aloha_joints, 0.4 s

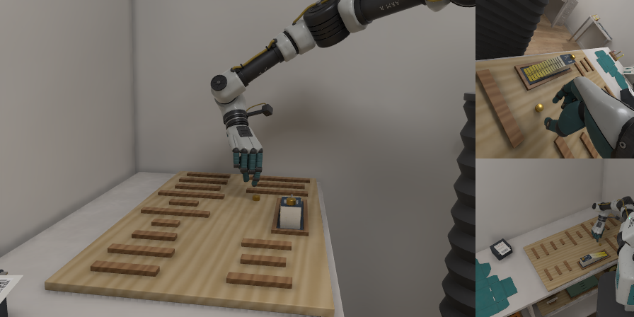R joints -37 79 54 143 -73 -126, 136 -625 70, 1 2 -100, 44 90 2, 20, tips 15 22 124, 15 71 125, 6 44 74, -10 41 66, -21 39 60. Torso joints 443. Base. Camera 970 73 341, -73 -65 -20, -67 74 2
[-0.639, 1.371, 0.939, 2.502, -1.278, -2.204, 0.21, 0.015, 0.022, 0.124, 0.015, 0.071, 0.125, 0.006, 0.044, 0.074, -0.010, 0.041, 0.066, -0.021, 0.039, 0.060, 0.443, 0.000, 0.000, 0.000]

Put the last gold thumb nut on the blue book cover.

[-0.642, 1.368, 0.939, 2.506, -1.272, -2.205, 0.21, 0.015, 0.022, 0.124, 0.015, 0.071, 0.125, 0.006, 0.044, 0.073, -0.010, 0.041, 0.067, -0.021, 0.039, 0.060, 0.443, 0.000, 0.000, 0.000]
